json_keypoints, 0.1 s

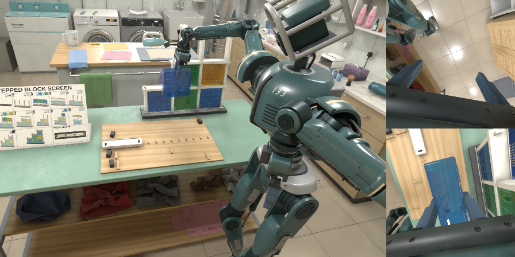R 311 -582 337, 21 1 -98, 2 -100 -1, 50. L 239 302 373, 0 -1 -100, 57 82 -1, 110. Base. Camera 588 738 855, -24 -81 -53, -97 24 7
{"right": {"points": [286.0, -583.3, 454.1, 310.6, -547.3, 337.0, 311.7, -617.1, 336.6]}, "left": {"points": [239.0, 302.3, 493.3, 275.6, 355.2, 373.0, 201.9, 248.1, 373.7]}, "base": [0.0, 0.0, 0.000]}

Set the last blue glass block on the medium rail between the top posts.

{"right": {"points": [242.7, -598.5, 485.1, 267.0, -568.7, 367.6, 268.5, -628.6, 368.0]}, "left": {"points": [238.4, 303.1, 493.4, 275.1, 355.9, 373.0, 201.5, 248.8, 373.8]}, "base": [0.1, 0.0, 0.000]}
